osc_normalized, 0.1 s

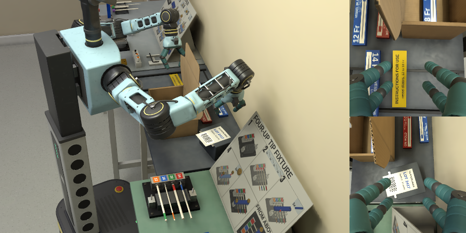R 390 -408 232, 12 41 -91, 96 -28 0, 51, tips 19 -34 131, 19 33 131, -19 33 131, -19 -33 131. L 442 76 123, -11 -42 -90, -97 25 0, 51, tips 19 34 131, 19 -33 131, -19 -33 131, -19 33 131. Base. Camera -372 -1390 1157, 38 68 -62, 88 -48 2

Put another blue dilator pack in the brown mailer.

[0.002, -0.002, -0.001, 0.000, 0.000, 0.000, 0.09, 0.000, 0.000, 0.000, 0.000, 0.000, 0.000, 0.000, 0.000, 0.000, 0.000, 0.000, 0.000, 0.126, -0.007, -0.024, 0.000, 0.000, 0.000, 0.08, 0.000, 0.000, 0.000, 0.000, 0.000, 0.000, 0.000, 0.000, 0.000, 0.000, 0.000, 0.000, 0.000, 0.000, 0.000]
